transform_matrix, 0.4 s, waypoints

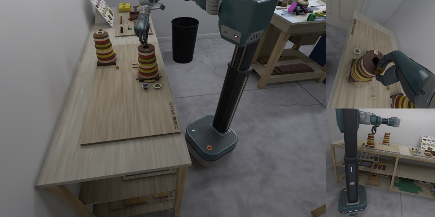R 436 -331 1099, -1 -1 -100, 76 65 -1, 17, tips 14 31 124, 24 64 125, 6 62 124, -10 41 57, -22 41 52. Base. Camera 890 631 1584, -36 -60 -71, -85 52 -1
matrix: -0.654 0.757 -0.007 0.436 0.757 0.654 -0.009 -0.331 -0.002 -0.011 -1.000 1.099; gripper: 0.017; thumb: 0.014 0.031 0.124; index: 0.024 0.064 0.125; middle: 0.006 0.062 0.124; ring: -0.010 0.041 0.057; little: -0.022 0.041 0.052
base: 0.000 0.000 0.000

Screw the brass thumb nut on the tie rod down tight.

matrix: 0.010 1.000 -0.007 0.435 1.000 -0.010 -0.004 -0.329 -0.004 -0.007 -1.000 1.098; gripper: 0.002; thumb: 0.020 0.052 0.116; index: 0.022 0.053 0.121; middle: 0.006 0.052 0.120; ring: -0.011 0.042 0.056; little: -0.021 0.041 0.052
base: 0.000 0.000 0.001
